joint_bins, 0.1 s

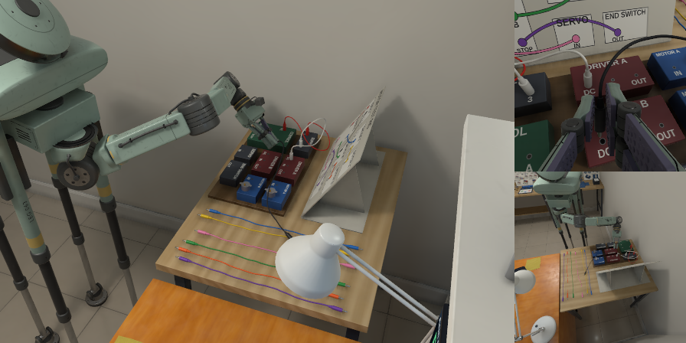R joints -37 112 -109 89 -109 103 123, 528 537 103, 79 -6 -61, -5 -100 2, 11. Torso joints 582. Base. Camera 1243 -664 1059, -43 66 -61, 84 54 0

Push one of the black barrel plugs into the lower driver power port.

128 128 128 128 128 128 128 12 128 128 128 128
